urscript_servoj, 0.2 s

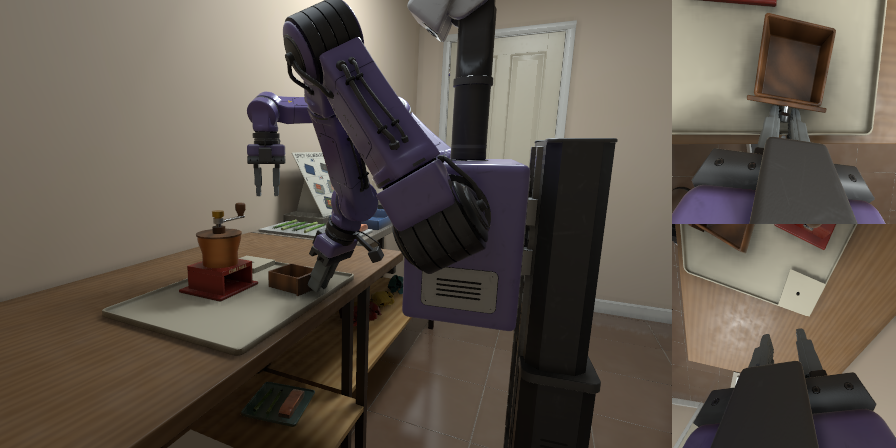R joints 136 26 50 76 99 107 66, 559 -182 207, 0 0 -100, 91 41 0, 35. L joints 148 2 56 132 -74 -46 118, 347 -22 30, 42 -11 -90, -26 -96 0, 16. Torso joints 669. Base. Camera 20 779 324, 33 -92 -18, -94 -34 1
servoj([2.3803, 0.4507, 0.8737, 1.3237, 1.7282, 1.8647, 1.1580]) # right
rq_move(160) # right
servoj([2.5862, 0.0323, 0.9830, 2.3065, -1.2882, -0.8086, 2.0596]) # left
rq_move(211) # left
set_torso([0.669])
set_base([0.000, 0.000, 0.0000])

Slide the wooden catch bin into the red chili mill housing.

servoj([2.3800, 0.4484, 0.8739, 1.3216, 1.7284, 1.8661, 1.1575]) # right
servoj([2.6130, 0.1354, 0.9158, 2.3326, -1.2552, -0.8248, 2.0022]) # left
rq_move(254) # left
set_base([0.000, 0.000, 0.0001])
